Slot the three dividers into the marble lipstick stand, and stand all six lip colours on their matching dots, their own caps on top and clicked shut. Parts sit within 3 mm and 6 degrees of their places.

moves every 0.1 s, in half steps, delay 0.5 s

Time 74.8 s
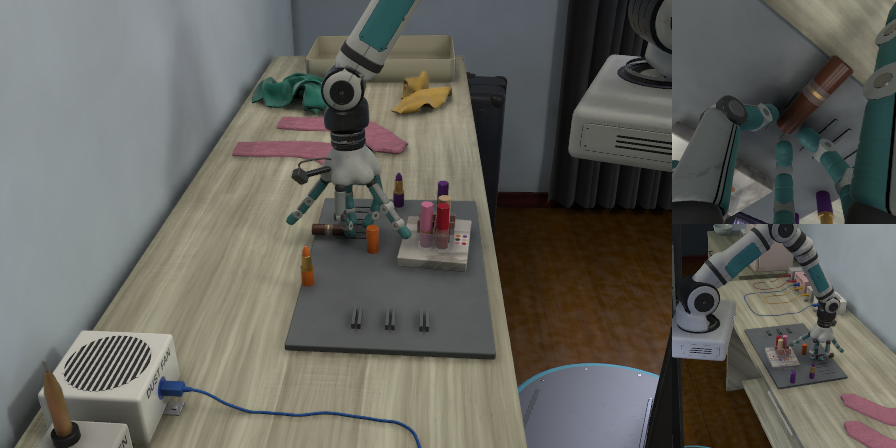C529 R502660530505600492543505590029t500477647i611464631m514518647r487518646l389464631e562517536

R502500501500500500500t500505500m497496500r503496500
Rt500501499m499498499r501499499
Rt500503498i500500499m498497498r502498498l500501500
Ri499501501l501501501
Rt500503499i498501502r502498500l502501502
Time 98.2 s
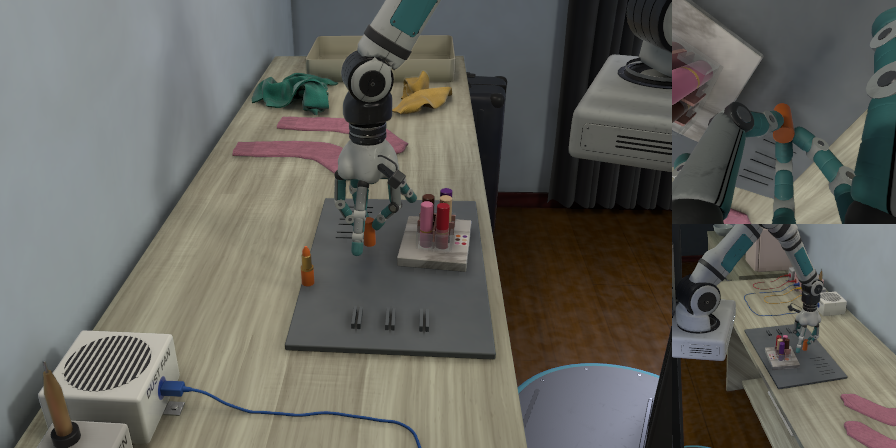C529 R507648514499600500414500551014t500485645i602467638m509513646r491513645l398467639e571507526

R450476457500528500500
R470492473500518500500
R488500490499508502500
R497498497
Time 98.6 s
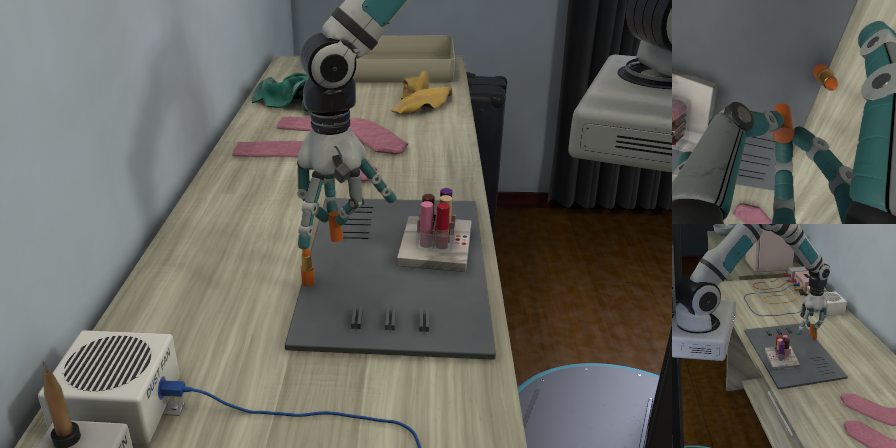C529 R494640502500600500429500571014t500485645i595469642m509512646r491513645l400468640e569510521

hold
hold
R503510503
R503524503t500525482i499500500m486479484r514481485l501500500
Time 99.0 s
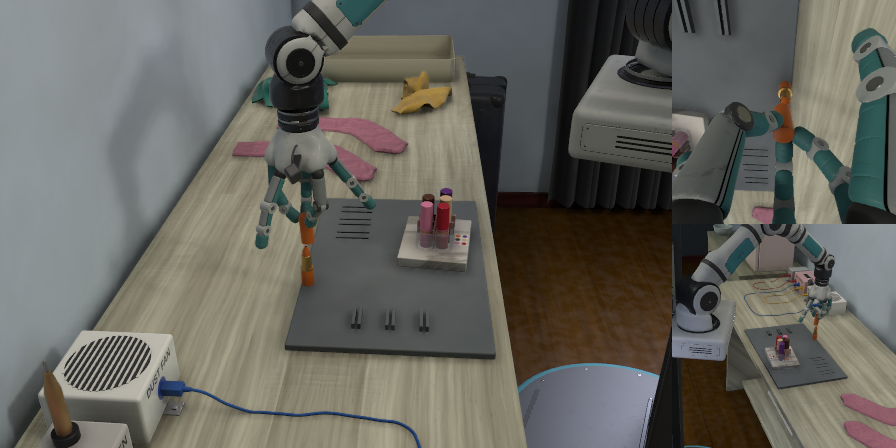C529 R482635492500600500446500584014t500485645i590471645m509512646r491513645l400468640e565516517

R502532501t500526481m486478483r514480484
R500532500r515480484l502501501
R503534500l505502503
R504534501
R504528501
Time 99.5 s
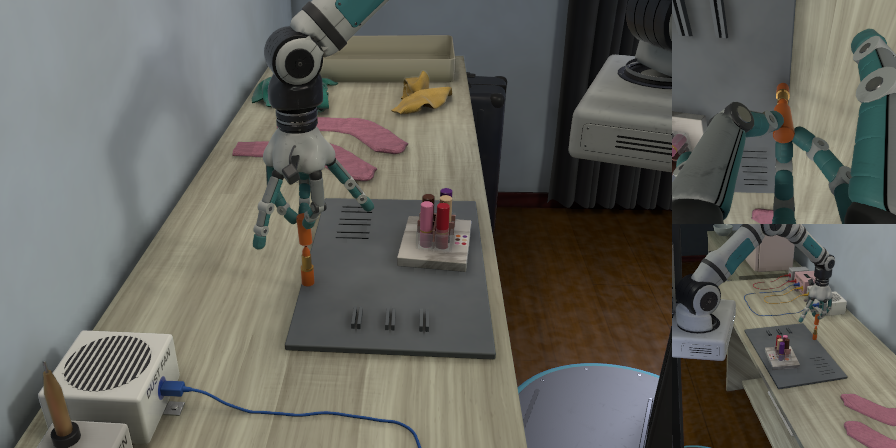C529 R482635492500600500446500584014t500485645i590471645m509512646r491513645l400467640e565517516

R503524503r514480484l503501501
R504522501
R504528501l502501501
R504528501t500526481m485479483l503501501
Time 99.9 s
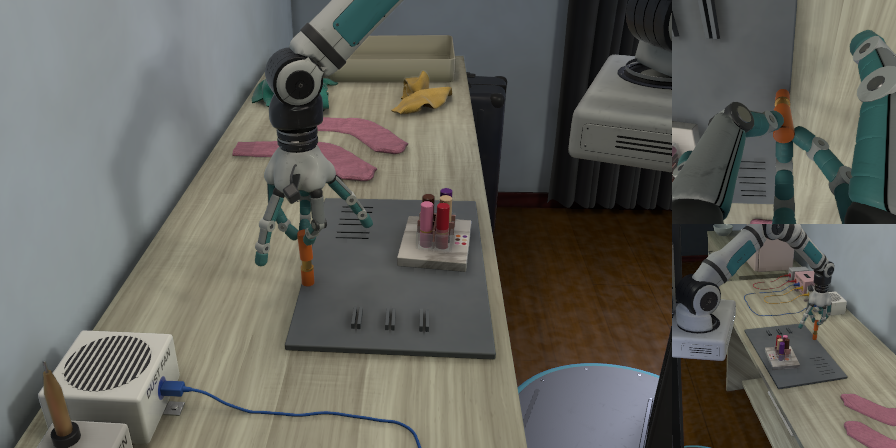C529 R482643492500600500446500584014t500485645i589471645m509512646r491513645l403468641e562521516

hold
hold
R507506503
R509484505
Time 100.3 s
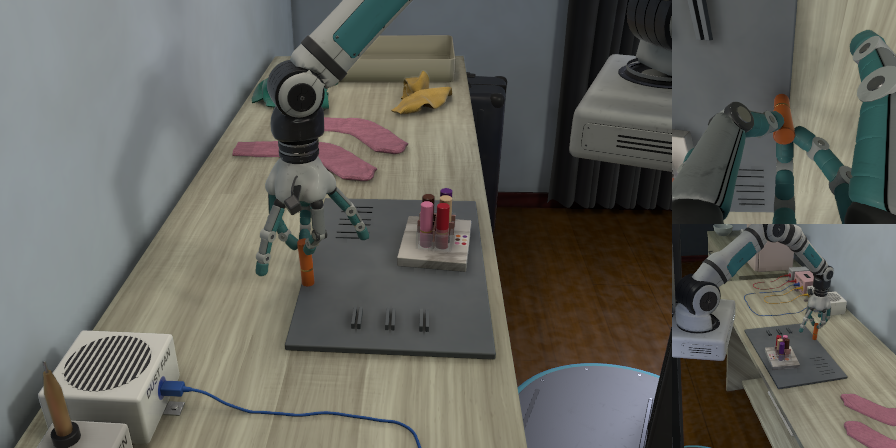C529 R481647492499600500446500584014t500486645i589471645m509512645r492513645l408470644e561523515

R512460507501502498500
R518434512
R532428518500502500500
R544434525500502500500
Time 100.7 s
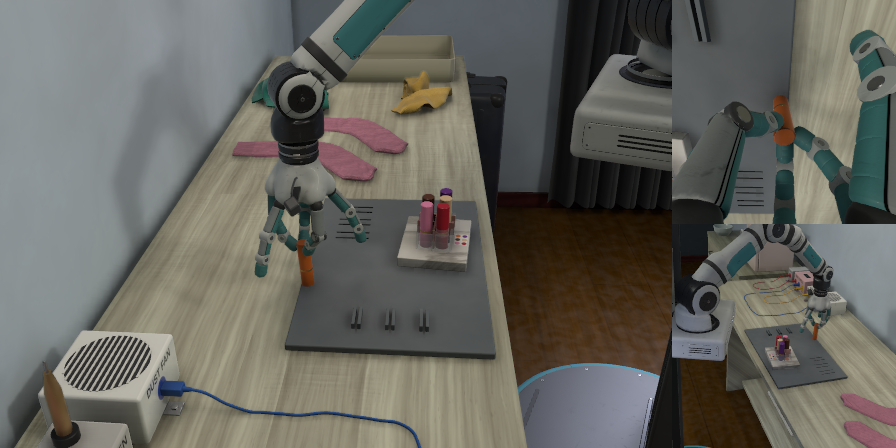C529 R481647492499600500446500584014t500486645i589471645m509512645r492513645l411471645e560524515

R559446535500504500500
R574456545500506500500
R585468551500506500500
R588474553500506500500
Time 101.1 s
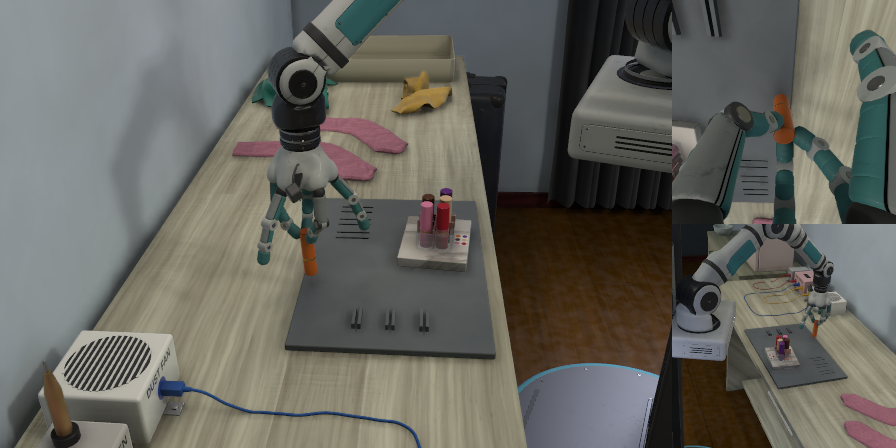C529 R483640493500600500447500585014t500486645i589471645m509512646r492513645l411471645e564518516

R588478553500506497500
R588478550500506497500
R588478550501506498500
R588478550501506498500
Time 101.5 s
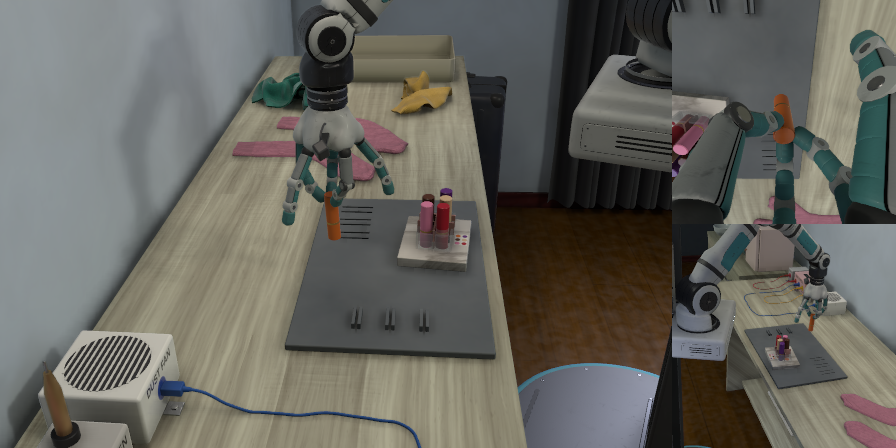C529 R493629499499600500449500586014t500486645i589471645m509512646r492513645l411471645e575505521

R587478552501506498500
R579482548500506500500
R561492536
R538504523501502498500
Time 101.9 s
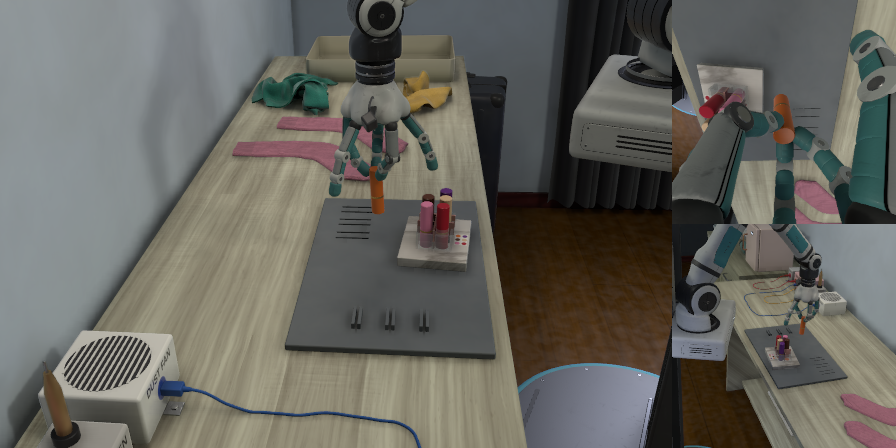C529 R511624510500600500453500588014t500486645i589471645m509512646r492513645l411471645e589494528

R517506511
hold
hold
hold
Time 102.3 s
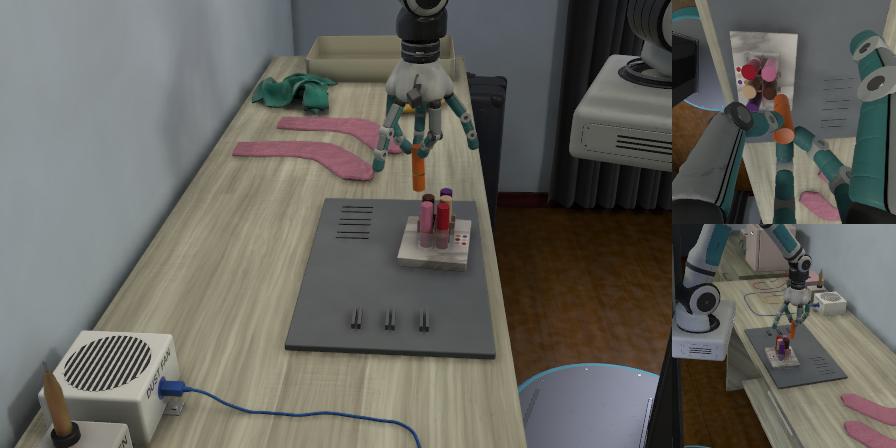C529 R531620523499600500457500591014t500486645i589471645m509512646r492513645l411471645e605487533

R503506500501500506500
R503514500498500512500
R503530500
R503544503
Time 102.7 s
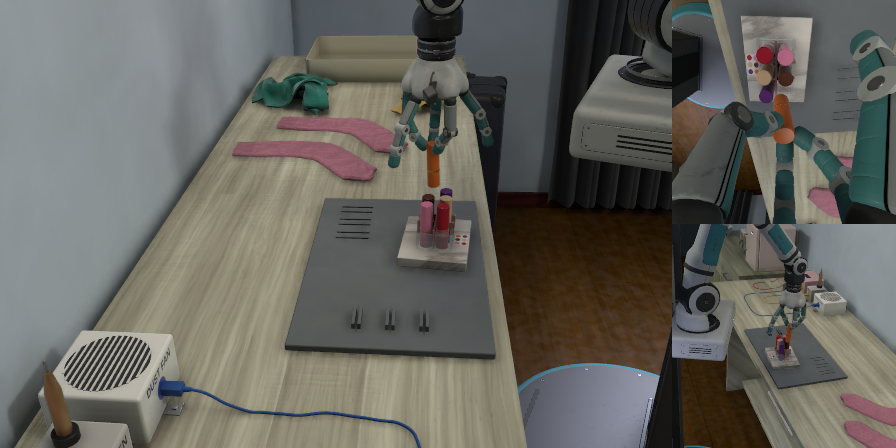C529 R536620526500600500458500591014t500486645i589471645m509512646r492513645l411471645e608486534

R502548501
R502540501
R503532500
R503530500500500503500
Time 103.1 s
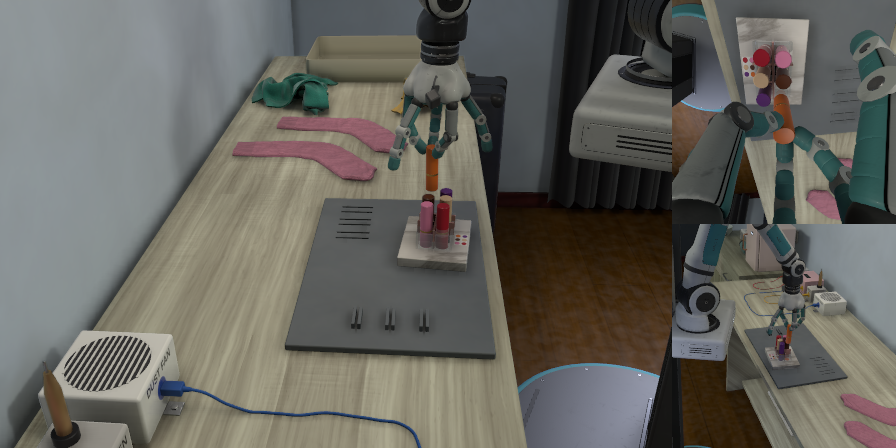C529 R536623525495600500458498591014t500486645i589471645m509512646r492513645l411471645e608486534

R502534501
R502536501
R502530501
R504520501
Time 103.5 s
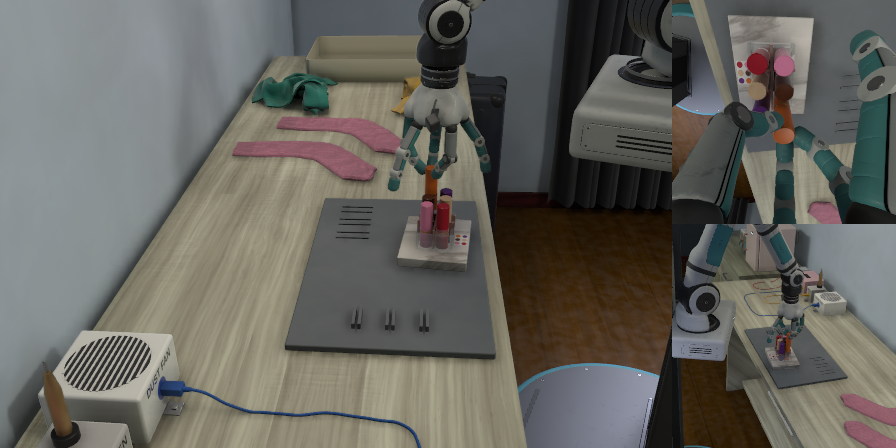C529 R536631525495600500458498591014t500486645i589471645m509512646r492513645l411471645e601488533

R503508503
R503502503
hold
Rm484479482r515480483
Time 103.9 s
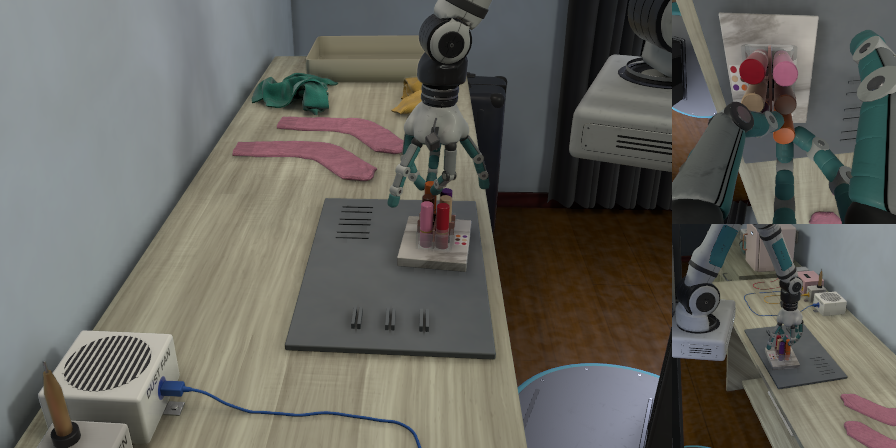C529 R536640525494600500458498591014t500486645i589471645m509512646r492513645l411471645e594491532

Rt500520487m488484488r511484488
R503500500t500507496m496494496r504494496
Rt500499500m501500500r499500500
hold
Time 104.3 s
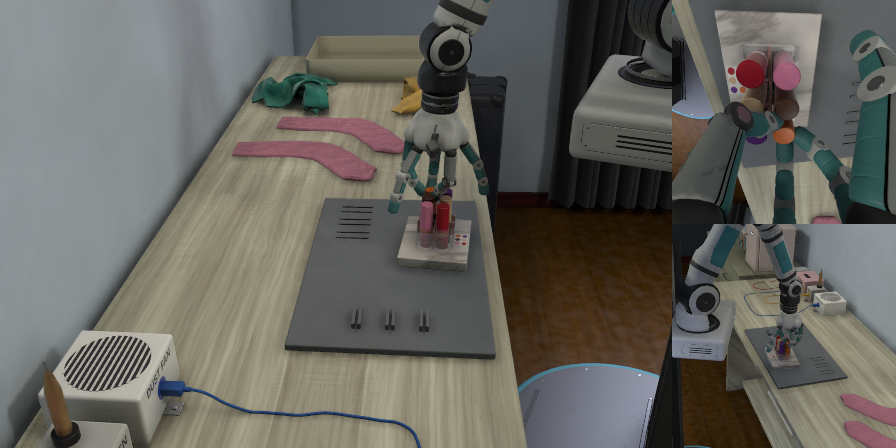C529 R536642526494600500458498591014t500486645i589471645m509512646r492513645l411471645e592492532

Rm500501500r500501500
Rt500500499r500501500
Rt500497500i502499499m502502500r498502500l498499499
R502500501t500496500m502503500r498503500
Rm502503499
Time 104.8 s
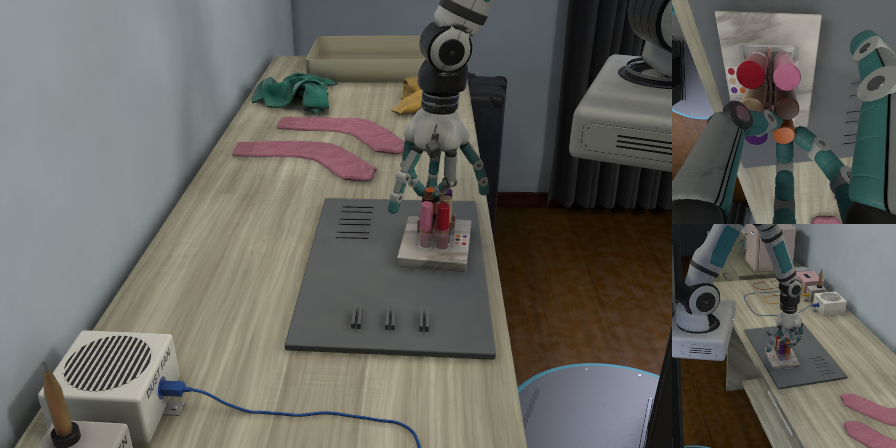C529 R536642525494600500458498591017t500484645i589471645m510513646r491514646l411471645e592492532

Rt500499500m501501500r499501500
R502494501
R503478500
R503460500t500499500i510497495m500501500l490497495
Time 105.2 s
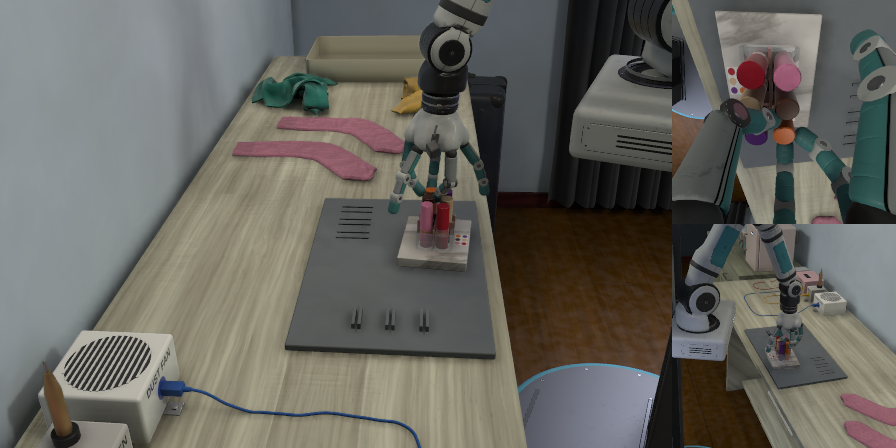C529 R536642525494600500458498591021t500482645i590471644m511515646r490516646l410471644e592492532

R504444498t500499501i511497494m501501500r499501500l489497494
R507434495500500497500t500496501i513496492m502503500r498502500l487496492
R513424487t500493501i512496491m504505501r495505501l488496491
R516418480501500496500t500490501i510497492m506508501r494508501l490497492
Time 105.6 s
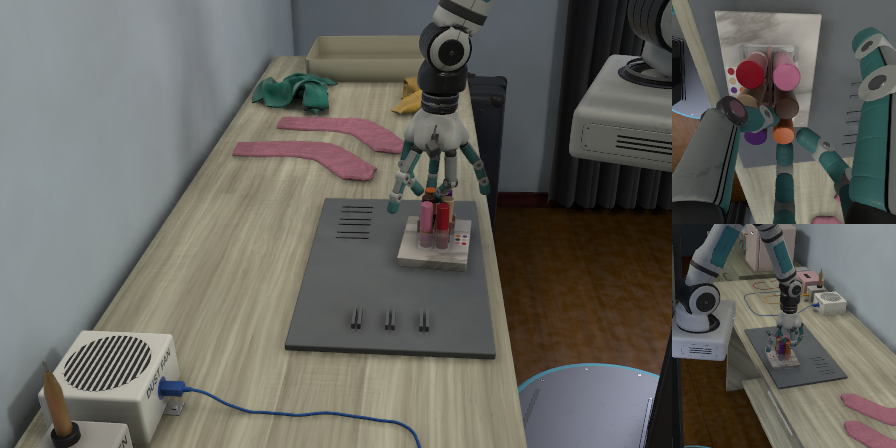C529 R535642526494600500458498591025t500480645i591470644m512517646r488517646l409470644e592492532

R520416475499500494500t500489501i507498494m507509501r493509501l493498494
R519422477499500494500t500488500m507510500r493510500
R517442483499500494500t500489500m507510500r493510500l498499498
R510462488t500492500i502499499r494508500
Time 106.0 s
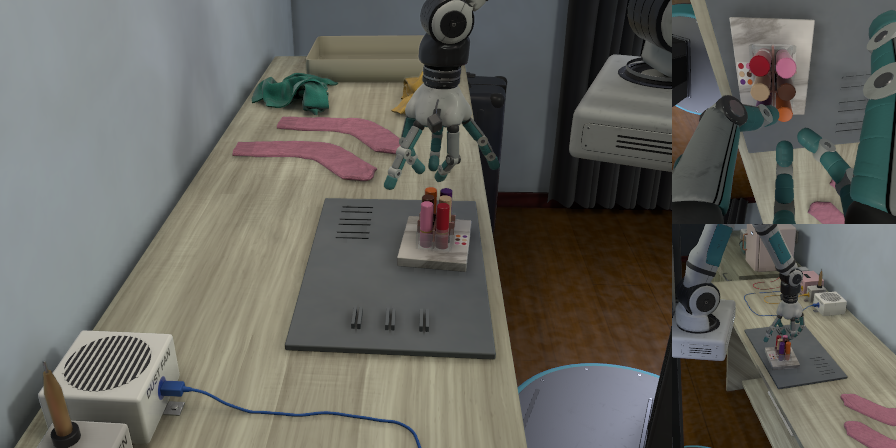C529 R536629524495600500458498591029t500477646i603467637m514519646r487518646l397467637e601488533

R504482495t500495500l499499499
hold
hold
R502498501
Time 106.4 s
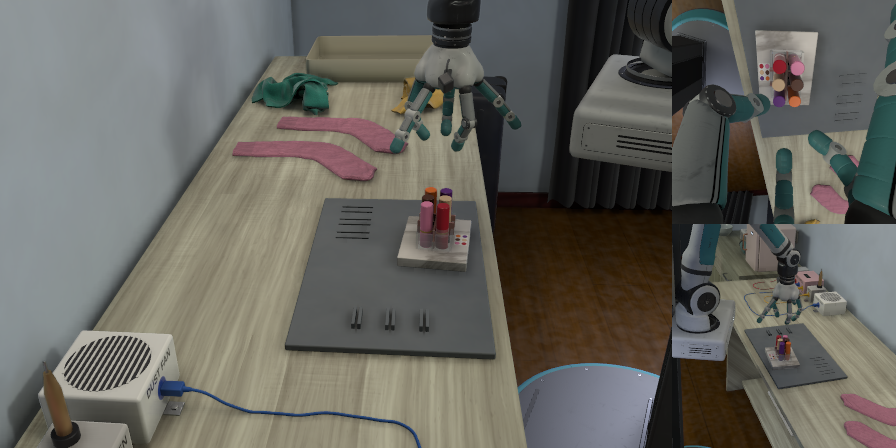C529 R540614520498600500458499591052t500465647i611464631m520527647r480527647l389464631e616484533

hold
hold
hold
hold
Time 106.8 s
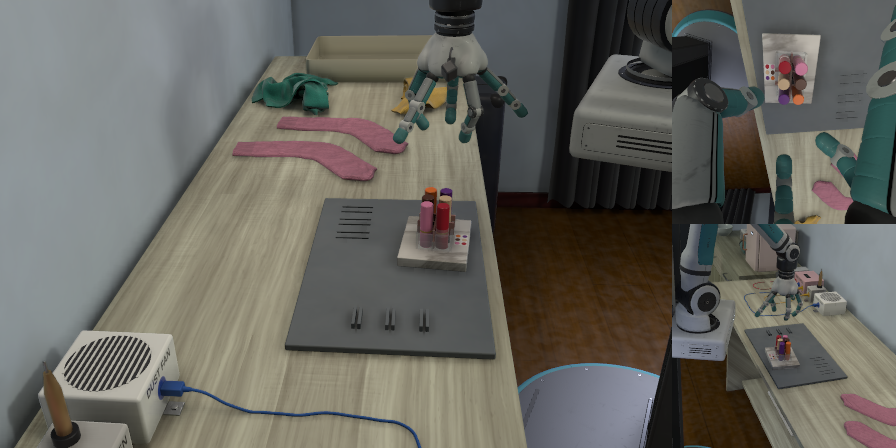C529 R541609518499600500458500591070t500457647i612464630m525534647r475535647l387463629e620483534

hold
hold
hold
hold
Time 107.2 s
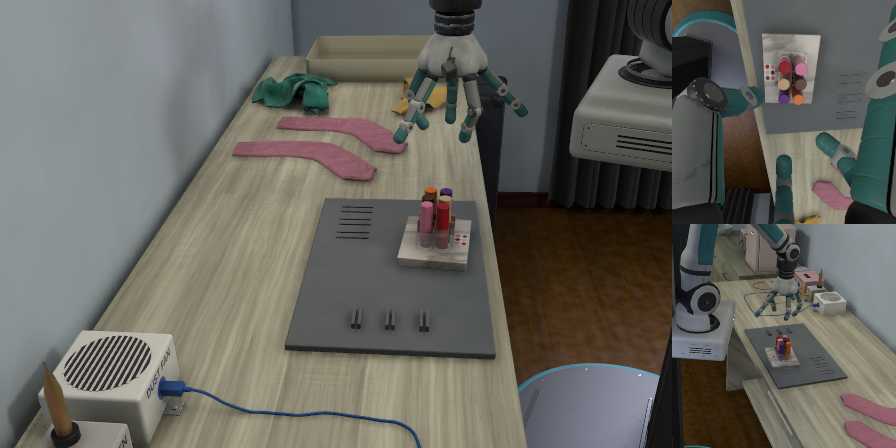C529 R541609518499600500458500591070t500457647i612464630m525534647r475535647l387463629e620483534

hold
hold
hold
hold
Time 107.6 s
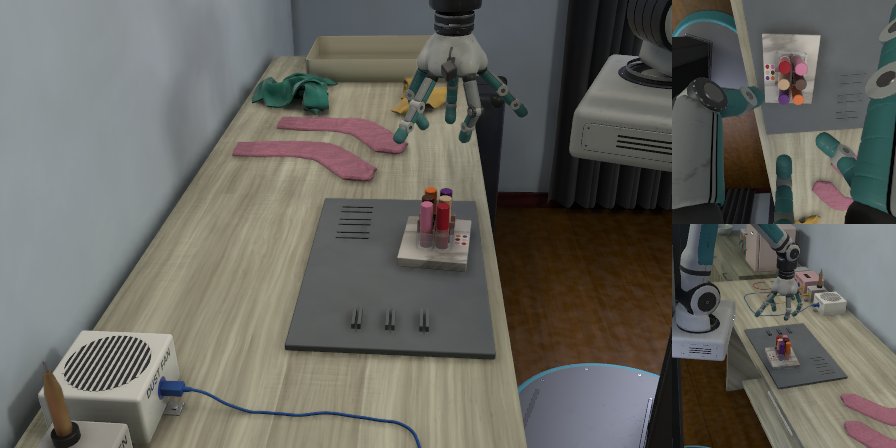C529 R541609518499600500458500591070t500457647i612464630m525534647r475535647l387463629e620483534

done
